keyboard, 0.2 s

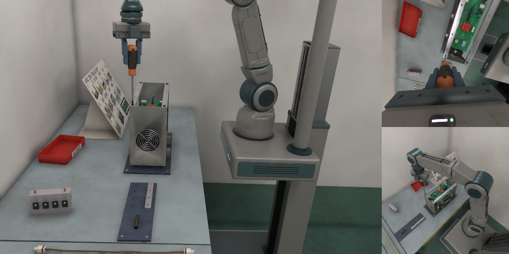R -181 235 1135, 0 100 0, 91 0 41, 31. Base. Camera 639, 2 38 93, 100 -6 0

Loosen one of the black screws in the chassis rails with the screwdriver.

> q6 x10
